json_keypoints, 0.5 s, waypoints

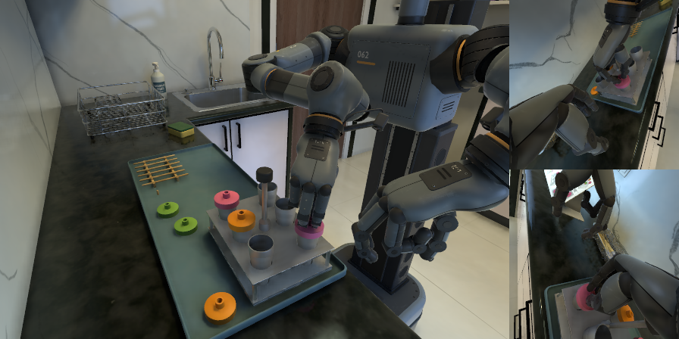R 551 190 119, 6 -6 -100, 82 57 1, 5, tips 16 34 123, 24 54 124, 6 56 124, -14 43 57. L 545 335 157, 0 -1 -100, -76 66 -1, 54, tips 17 -11 124, 27 -82 125, 6 -82 124, -13 -40 67. Base. Camera 852 462 428, -49 -73 -48, -82 57 -2
{"right": {"points": [543.8, 197.3, 238.6, 541.0, 182.7, 118.9, 561.2, 196.8, 119.2], "thumb": [15.9, 34.0, 123.2], "index": [24.1, 54.2, 124.1], "middle": [5.6, 56.2, 124.4], "ring": [-13.5, 42.6, 56.7]}, "left": {"points": [544.6, 336.2, 277.2, 516.6, 359.1, 156.9, 572.7, 310.5, 157.5], "thumb": [17.0, -11.3, 123.7], "index": [26.7, -81.7, 124.8], "middle": [5.6, -82.3, 124.3], "ring": [-13.1, -40.2, 66.5]}, "base": [0.0, 0.0, 0.000]}

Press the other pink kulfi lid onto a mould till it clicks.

{"right": {"points": [546.6, 196.5, 231.4, 541.8, 179.9, 111.9, 563.9, 195.3, 111.9], "thumb": [15.9, 32.9, 123.2], "index": [24.1, 55.1, 124.1], "middle": [5.6, 57.2, 124.4], "ring": [-13.4, 42.3, 57.2]}, "left": {"points": [547.5, 337.1, 275.9, 519.1, 360.0, 155.6, 575.3, 311.2, 156.1], "thumb": [17.2, -11.4, 123.7], "index": [26.9, -81.8, 124.8], "middle": [5.6, -82.4, 124.3], "ring": [-13.2, -40.3, 66.2]}}
